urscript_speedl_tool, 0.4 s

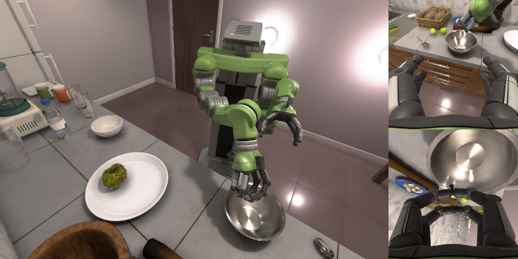R 185 480 279, 12 79 -61, 87 21 44, 0, tips 18 -9 130, 18 7 130, -18 5 129, -18 -5 129. L 347 439 523, -32 44 -84, -93 0 36, 115, tips 18 65 147, 18 -65 147, -18 -65 147, -18 65 147. Camera 612, 2 62 79, 100 -3 0

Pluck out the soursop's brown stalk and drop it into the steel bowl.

speedl(in_tool([0.020, 0.063, 0.093, -0.02, 0.08, -0.05]), a=5) # right
rq_move(254) # right
set_thumb([0.000, 0.000, 0.000]) # right
set_index([0.000, 0.000, 0.000]) # right
set_middle([0.000, 0.000, 0.000]) # right
set_ring([0.000, 0.000, 0.000]) # right
speedl(in_tool([0.000, 0.000, 0.000, 0.00, 0.00, 0.00]), a=5) # left
rq_move(23) # left
set_thumb([0.000, 0.000, 0.000]) # left
set_index([0.000, 0.000, 0.000]) # left
set_middle([0.000, 0.000, 0.000]) # left
set_ring([0.000, 0.000, 0.000]) # left
